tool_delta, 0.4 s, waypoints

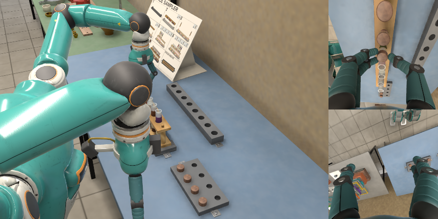R -57 512 446, 0 100 0, -11 0 99, 126, tips 0 -75 146, 12 74 147, -12 74 147. L -90 700 1132, -1 100 -5, 92 3 39, 20, tips 0 19 145, 12 -19 146, -12 -18 146. Base. Camera 856, -1 58 81, 100 1 0

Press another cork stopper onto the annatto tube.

R500500500500500500500 L480500476500501500516t500508501i500493501m500492500 B500500500
